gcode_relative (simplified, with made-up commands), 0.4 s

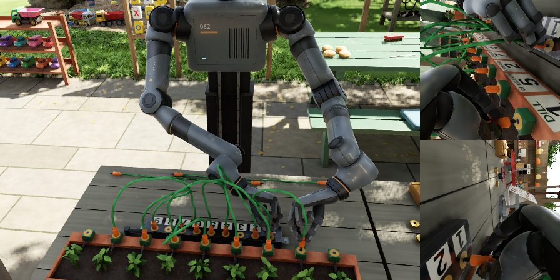R 601 158 69, 67 27 -70, -26 96 12, 3, tips 16 36 123, 25 59 125, 6 51 124, -14 43 56. L 699 236 151, 64 -16 -75, 18 98 -5, 3, tips 16 -36 124, 24 -56 125, 6 -56 125, -14 -43 56. Base. Camera 1343 85 879, -82 -10 -56, -10 99 -4

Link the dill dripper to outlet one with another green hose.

T1 G91 G1 X0.4 Y-0.5 Z-6.8 A0.0 B0.0 C0.0 S0.0
T2 G91 G1 X0.6 Y-0.6 Z0.6 A0.0 B0.0 C0.0 S0.0
